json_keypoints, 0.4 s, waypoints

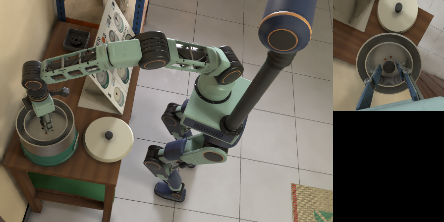R 550 373 172, 0 0 -100, -79 62 0, 49. Base. Camera 122 874 1375, 3 -52 -86, -93 -33 17
{"arm": {"points": [550.1, 373.3, 292.4, 577.3, 351.6, 172.5, 523.0, 394.4, 172.3]}, "base": [0.0, 0.0, 0.000]}

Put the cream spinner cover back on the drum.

{"arm": {"points": [549.4, 373.9, 303.7, 576.8, 351.8, 183.8, 522.1, 395.4, 183.6]}, "base": [-0.1, -0.1, 0.000]}
